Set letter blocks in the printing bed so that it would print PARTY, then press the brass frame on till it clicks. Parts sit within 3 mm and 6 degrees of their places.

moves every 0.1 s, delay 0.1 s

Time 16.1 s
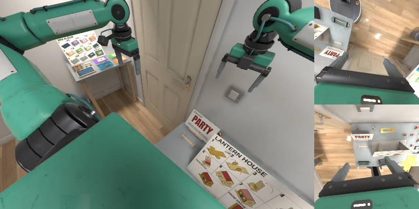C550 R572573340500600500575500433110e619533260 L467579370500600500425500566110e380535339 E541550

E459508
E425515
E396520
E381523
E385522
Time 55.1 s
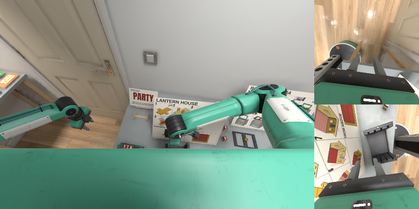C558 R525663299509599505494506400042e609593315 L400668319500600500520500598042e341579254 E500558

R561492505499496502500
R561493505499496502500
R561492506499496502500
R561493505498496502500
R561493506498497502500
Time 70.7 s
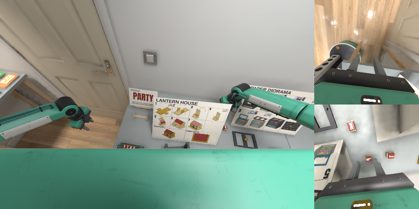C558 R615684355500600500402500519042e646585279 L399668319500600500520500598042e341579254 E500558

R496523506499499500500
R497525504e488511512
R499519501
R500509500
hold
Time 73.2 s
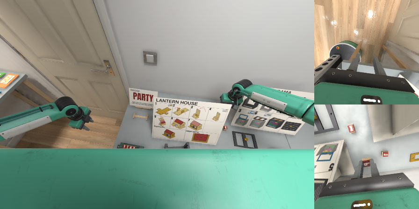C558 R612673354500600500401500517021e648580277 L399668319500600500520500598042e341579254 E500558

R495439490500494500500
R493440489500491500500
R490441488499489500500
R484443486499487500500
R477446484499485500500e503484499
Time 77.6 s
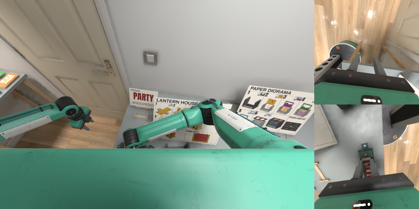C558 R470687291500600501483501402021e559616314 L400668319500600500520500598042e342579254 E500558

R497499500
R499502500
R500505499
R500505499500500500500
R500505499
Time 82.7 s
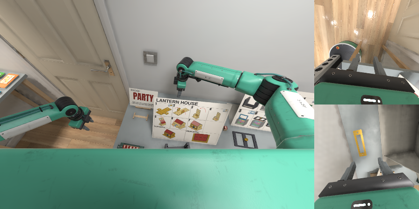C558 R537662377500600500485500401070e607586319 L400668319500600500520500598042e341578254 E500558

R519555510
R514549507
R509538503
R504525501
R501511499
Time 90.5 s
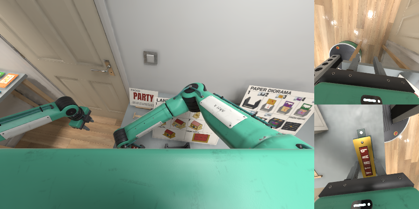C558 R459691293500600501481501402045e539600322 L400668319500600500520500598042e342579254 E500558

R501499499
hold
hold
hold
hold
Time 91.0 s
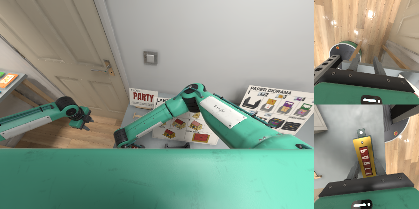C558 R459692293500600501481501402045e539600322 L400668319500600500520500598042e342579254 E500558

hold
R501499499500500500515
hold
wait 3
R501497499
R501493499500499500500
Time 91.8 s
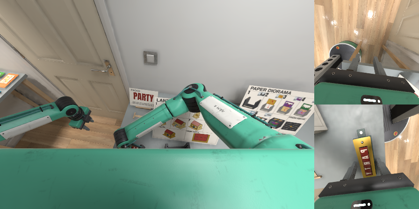C558 R459692293500600500481500402060e539600322 L400668319500600500520500598042e342579254 E500558

R500492500500499500497
R500494500
hold
hold
R501499499500500500472
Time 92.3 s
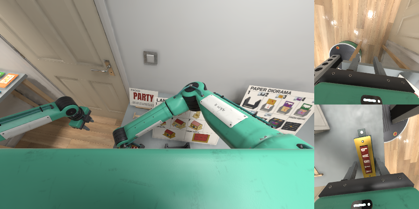C558 R459689293500600500482500402057e539599322 L400668319500600500520500598042e342579254 E500558

hold
hold
hold
R501500499
R501503499
R501506499
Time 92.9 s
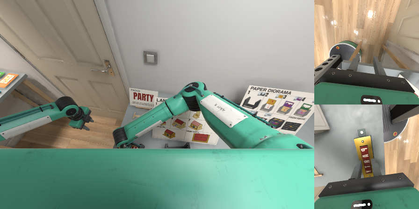C558 R459689293500600500482500402029e539599322 L400668319500600500520500598042e342579254 E500558

R501507499
R501507499
R501507499
R501509499
R501510499
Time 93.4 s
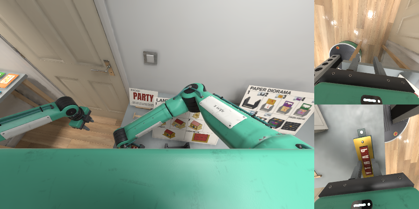C558 R458691293500600500482500402029e538600322 L400668319500600500520500598042e342579255 E500558

R501508499
R501503499
R501499499
R501498499
hold
hold
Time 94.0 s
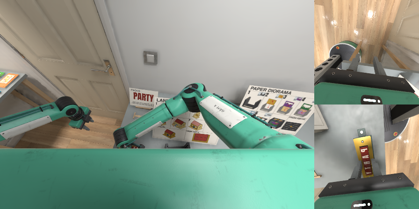C558 R459691293500600500482500402029e539600321 L400668319500600500520500598042e342579254 E500558

hold
R501489499
R501478499500500500531
R501466500
R502458499
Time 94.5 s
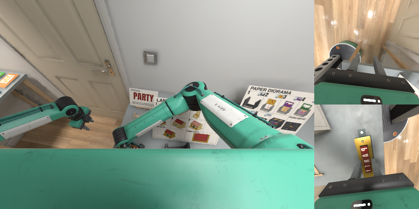C558 R459687293500600500482500402040e539598323 L400668319500600500520500598042e342579254 E500558

R501454499
R501457499
R501469499
R502482499
R501491499
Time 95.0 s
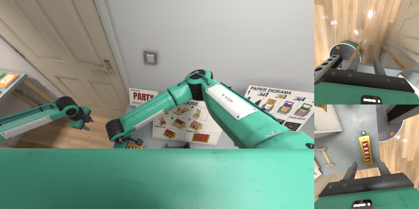C558 R459666293500600500482500402060e541587328 L400668319500600500520500598042e342579254 E500558

hold
hold
hold
hold
hold
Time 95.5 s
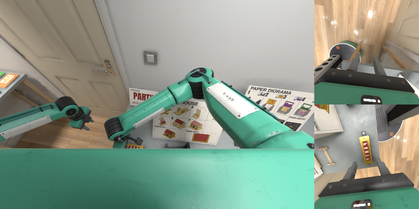C558 R459664293500600500482500402060e541586329 L400668319500600500520500598042e342579254 E500558

hold
hold
hold
hold
hold
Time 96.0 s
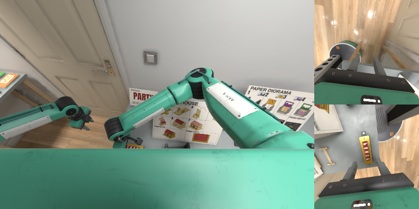C558 R459664293500600500482500402060e541586329 L400668319500600500520500598042e342579254 E500558

done
